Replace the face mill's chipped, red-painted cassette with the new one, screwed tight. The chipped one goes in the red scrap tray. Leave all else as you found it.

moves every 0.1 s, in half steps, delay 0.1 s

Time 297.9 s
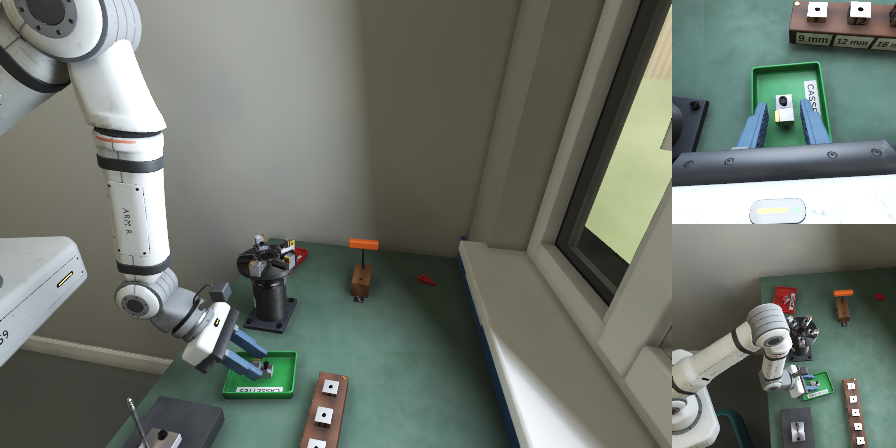C525 R470620354570571501502500400036e430485354

hold
R500498500500500500464
R500500500
hold
hold
hold
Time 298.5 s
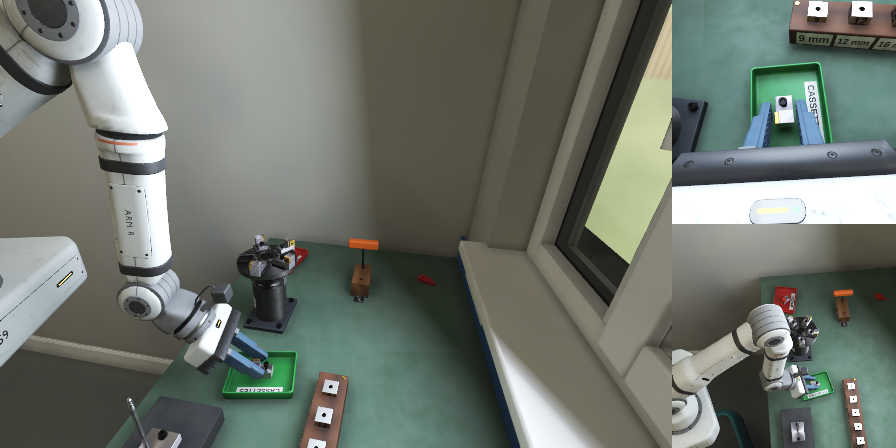C525 R470620354570571501502500400022e430485354

R500500500
hold
hold
R500472500
R500440500
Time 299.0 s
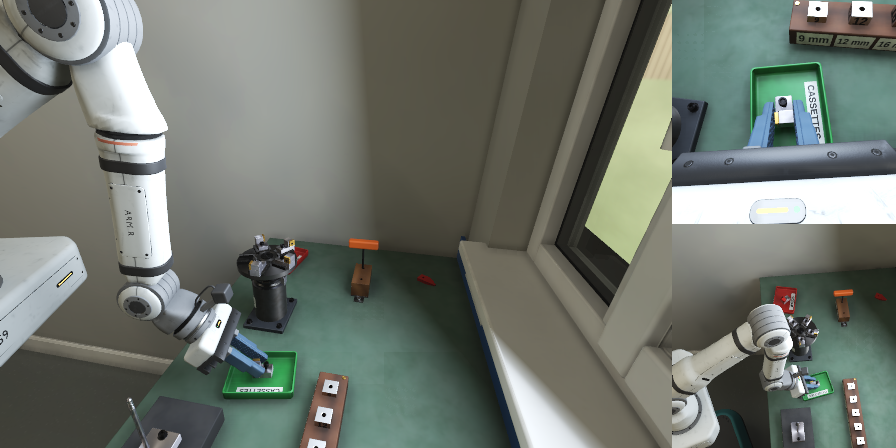C525 R470620354570571501502500400020e431485354

R499414503501500493500
R498406505502498487500
R498402513501498486500
R496400521499498487500
R490404531497500490500
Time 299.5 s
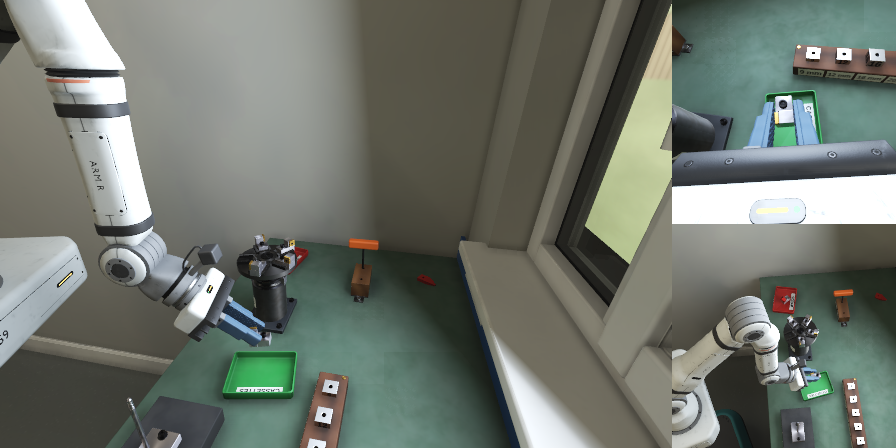C525 R470599355575566502502500400020e416467354

R485410538496502493500
R480418550
R474426560500500500500
R470440572502498503500
R467454580504496507500
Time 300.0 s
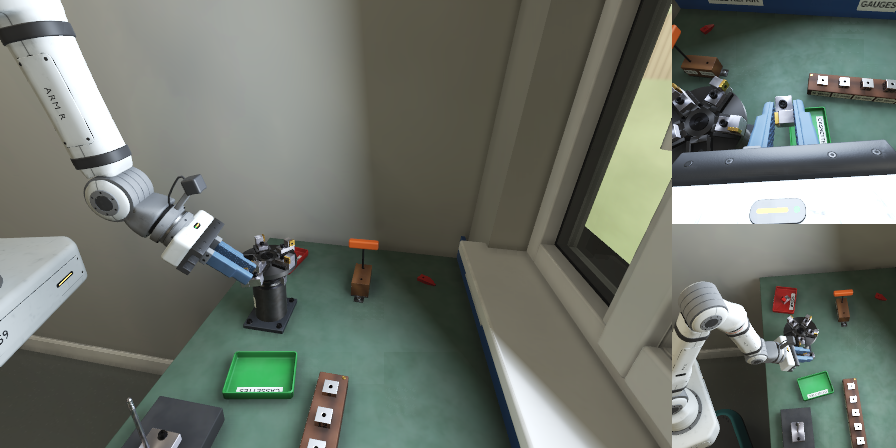C525 R465574369578562500502498400020e386449361

R465474589505492509500
R463494590504490511500
R468520578501488513500
R476540559498488513500
R487548530498492508500
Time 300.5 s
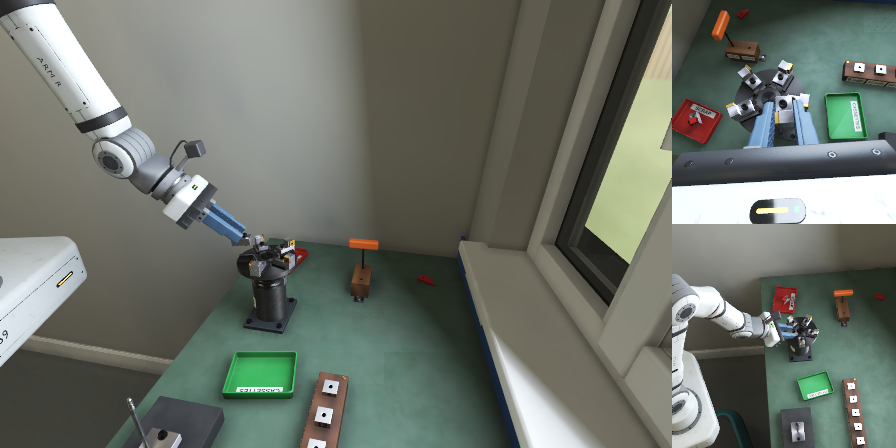C525 R456572391571570508510501400020e380447368

R494542510499496503500
R498524501
hold
hold
hold
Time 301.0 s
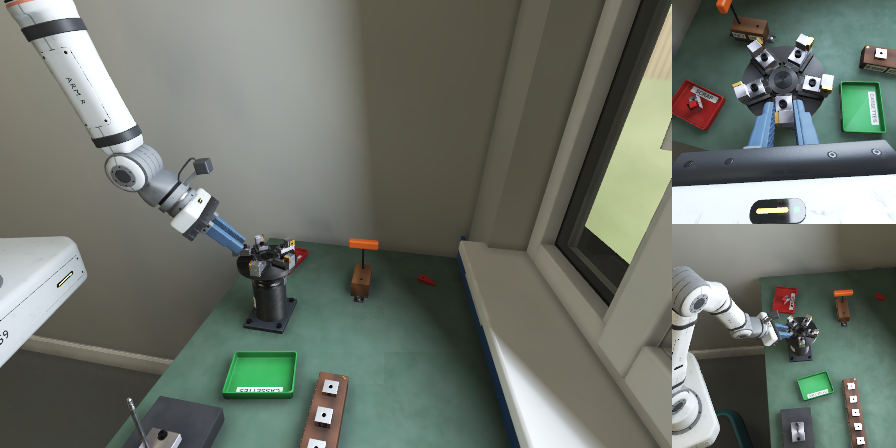C525 R455579393569571509512500401020e385450371

hold
R502504499
R503510498
R502512499
R500510500
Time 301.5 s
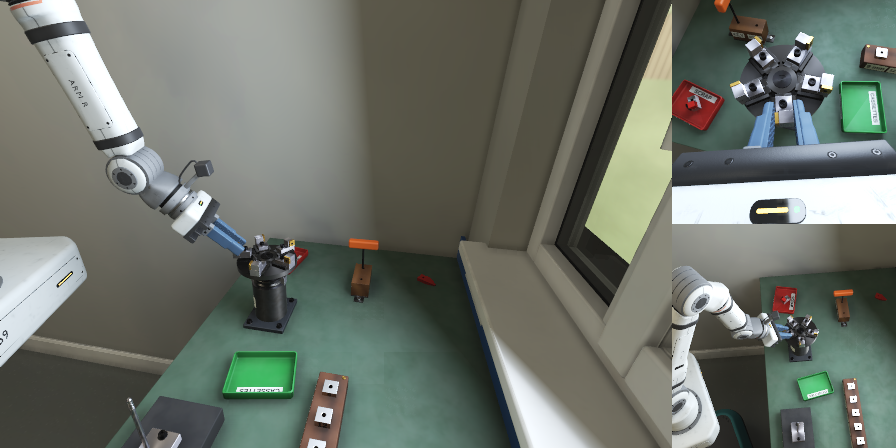C525 R455581393570571509512500401020e387451372

R498508501
R500508500
hold
R502502499
R502502499
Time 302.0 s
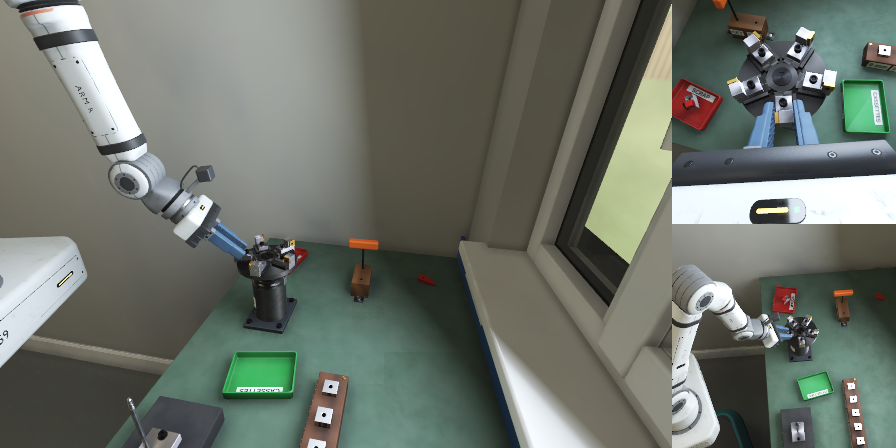C525 R455583393569571509512500401020e389452373

hold
R504502500
R504502500
hold
hold
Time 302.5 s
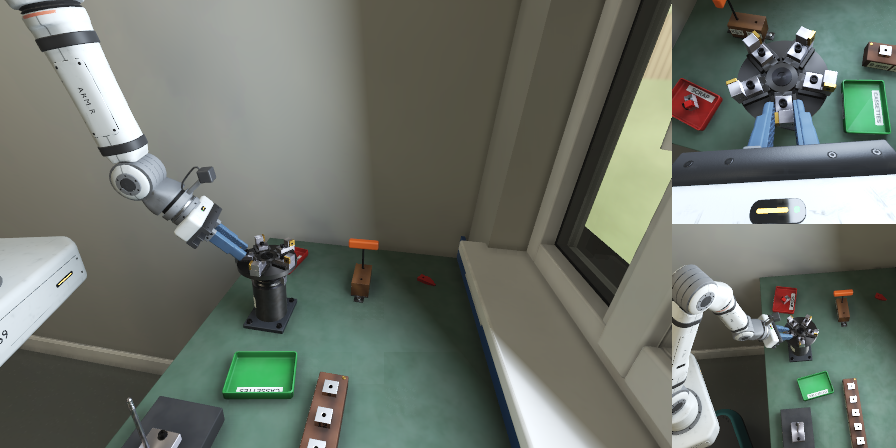C525 R456583393569571509513500401020e390453374

R500500500
hold
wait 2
R502500499500500500514
hold
hold
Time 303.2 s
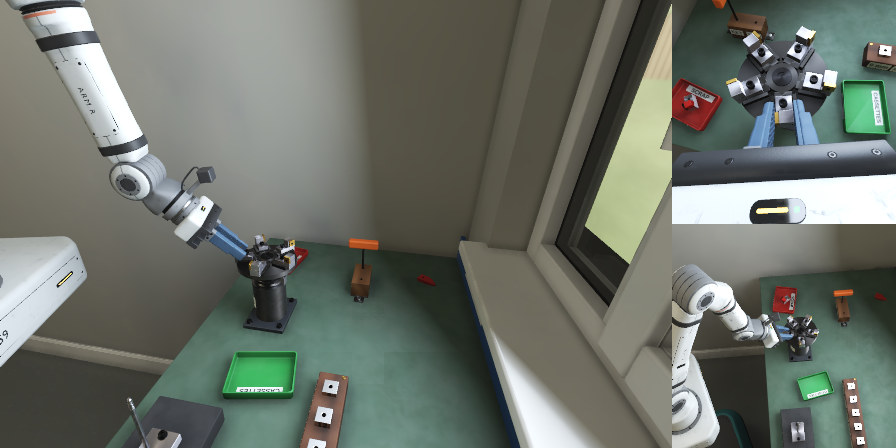C525 R456583393570571509513500401020e390453374

hold
hold
hold
R500490500500500500540
R501468502500500500540
R510450506502498499540
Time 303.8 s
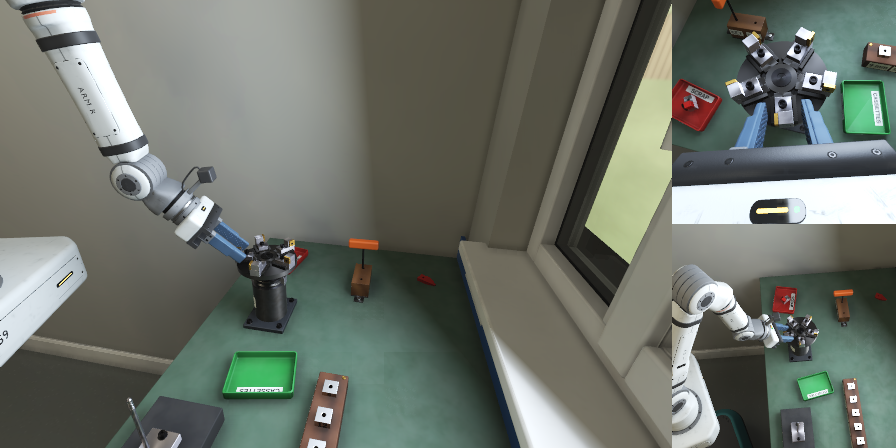C525 R456583393570571509512500401042e389453373

R532450516503496498540
R553462530501490502538
R569480541499478514500
R574492546496470525500
R572500542497470531500
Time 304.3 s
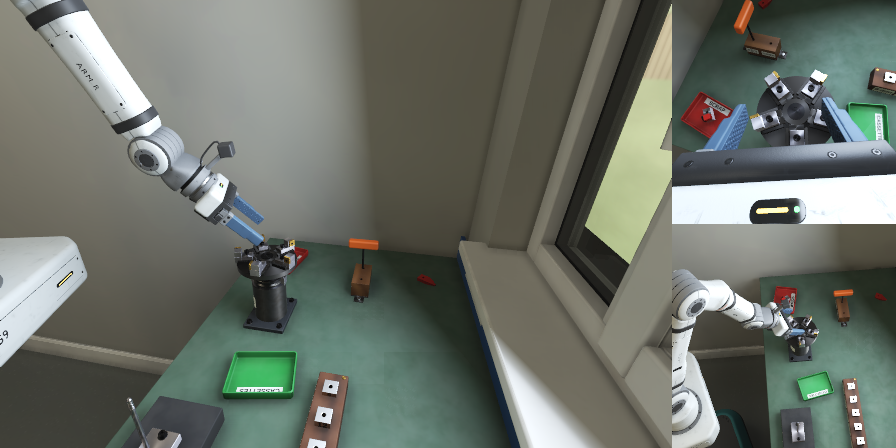C525 R466572399566574515521502402087e385449368

R564504540496470534500
R558506538498468533500
R554504539496464530500
R550506536491456526500
R547510531487452521500
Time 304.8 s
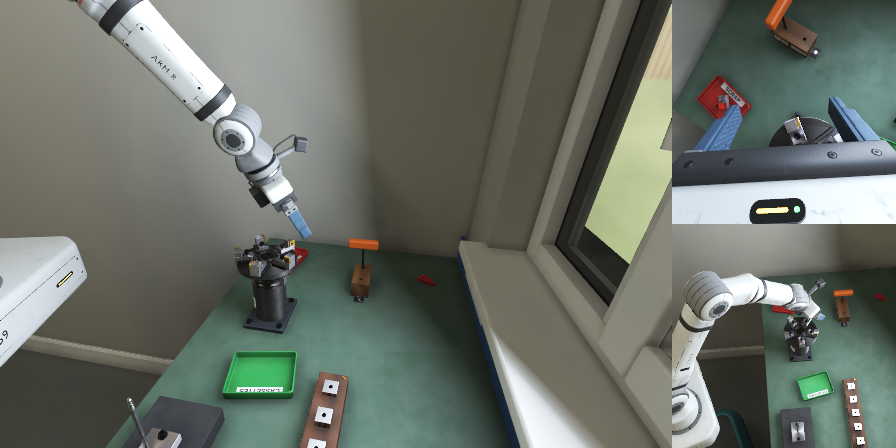C525 R483573409535589527548508412098e399457369

R546510529484450521500
R547512526483450519500
R549512525479450516500
R549514525478450515500
R550514524476450514500
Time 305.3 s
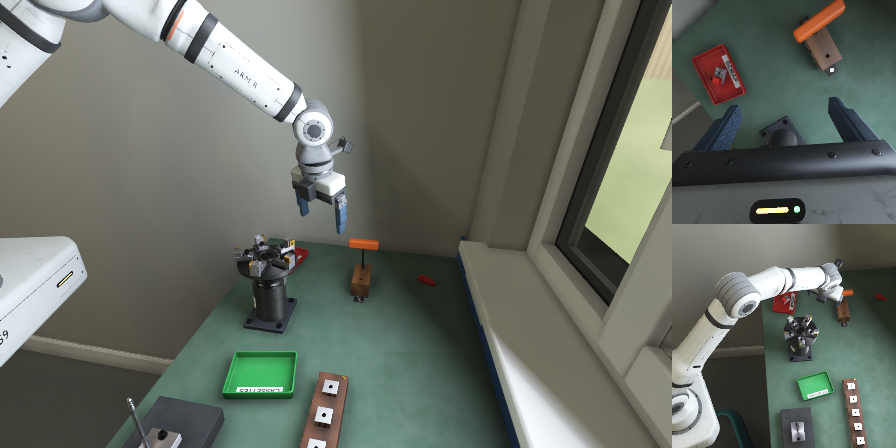C525 R498577417503598520583508445098e420478377

R555516524476454511500
R560520526479460507500
R565526530484468500500
R570536534491478492500
R566544532497488486500
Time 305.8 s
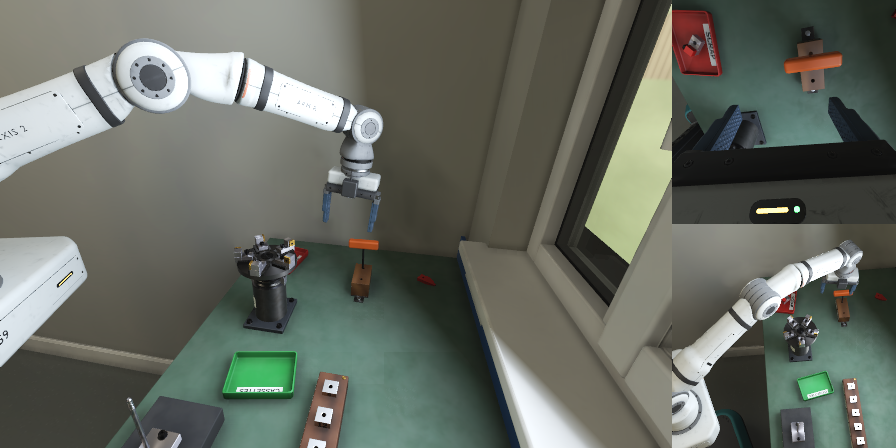C525 R512582423492600501596508475098e433505386

R545544523502496487500
R524534514
R510514506
R504506503501500497500
hold
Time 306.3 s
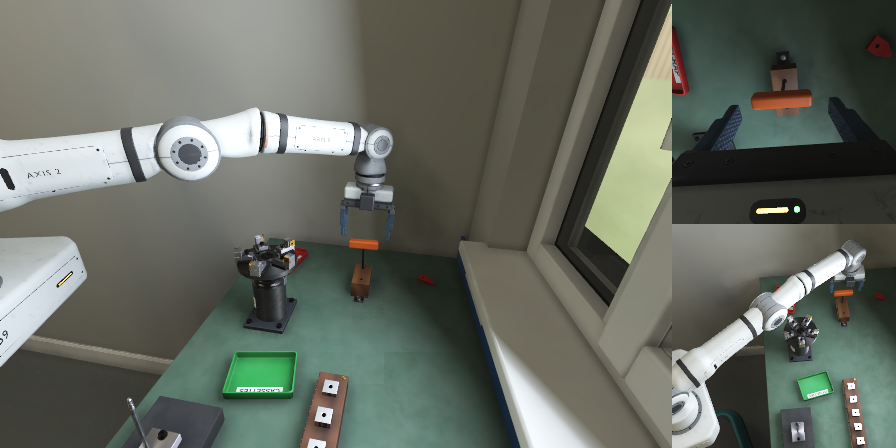C525 R522591428499600499598501480098e437530390

hold
R500498500
hold
hold
hold
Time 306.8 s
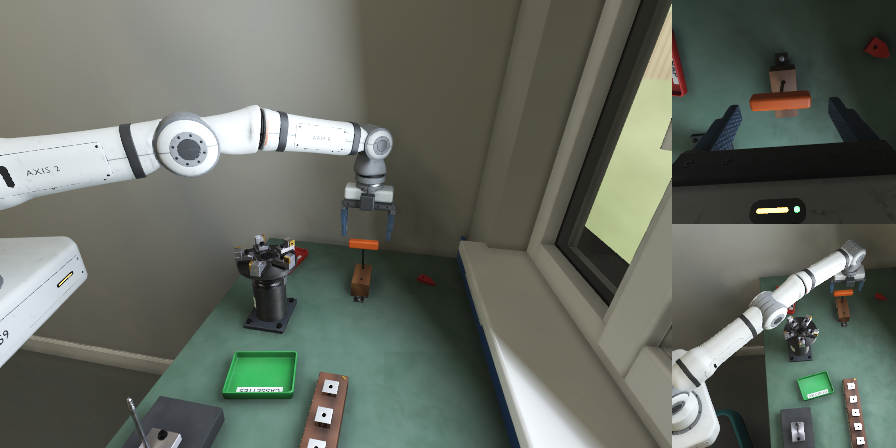C525 R522591428500600500598500480098e437527390

R500520500
R499538498
R499548498
R500546500
R498544501
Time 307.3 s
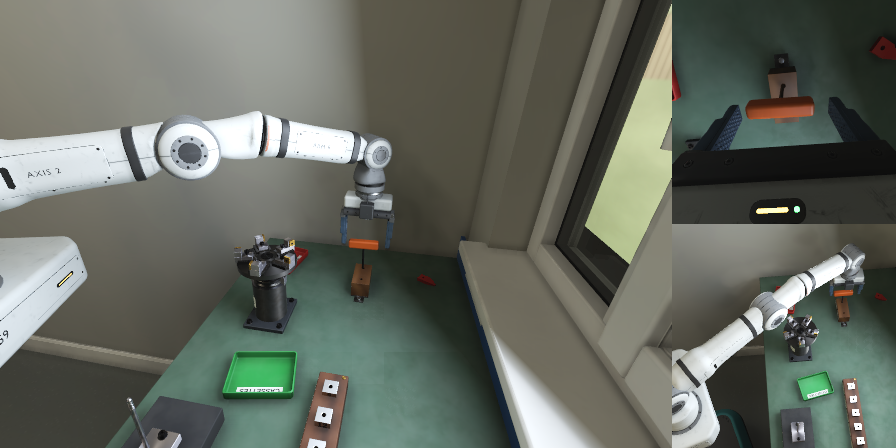C525 R522598428500600500598500480098e437529390

R500536500
R500520500
hold
hold
R498498501500500500460
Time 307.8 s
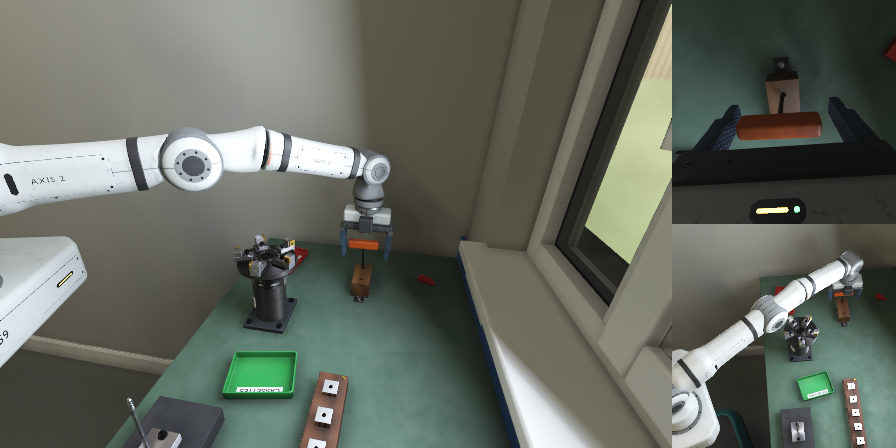C525 R522605428500600500598500480098e438534390

R500498500500500500460
R500500500500500500460
hold
R499500498500500500460
R500498500500500500460
R500498500500500500490
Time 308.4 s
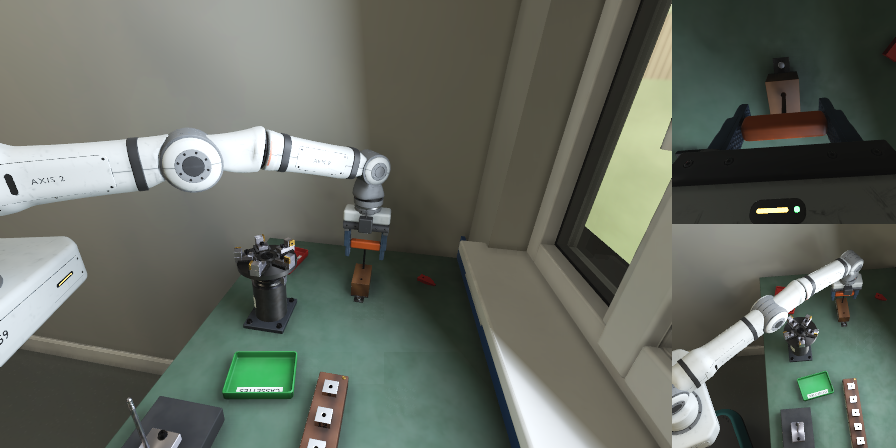C525 R522606428500600500598500480076e438534390

R500500500500500500490
R498500501500500500490
hold
hold
hold
